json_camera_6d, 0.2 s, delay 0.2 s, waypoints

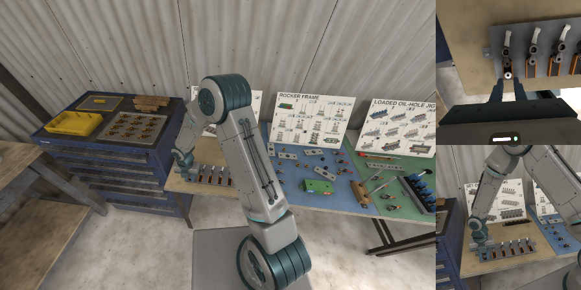R -142 168 818, 0 67 74, 99 10 -9, 22. Base. Head -4 48. Camera 756, 0 -67 -74
{"arm": {"position": [-0.142, 0.168, 0.818], "rotation": [0.137, -0.735, 0.664, 0.991, 0.102, -0.091], "gripper": 0.022}, "base": [0.000, 0.000, 0.000], "head": [-0.072, 0.838]}

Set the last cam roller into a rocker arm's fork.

{"arm": {"position": [-0.142, 0.171, 0.816], "rotation": [0.141, -0.734, 0.665, 0.990, 0.106, -0.093], "gripper": 0.022}, "base": [0.000, 0.000, 0.001], "head": [-0.072, 0.838]}
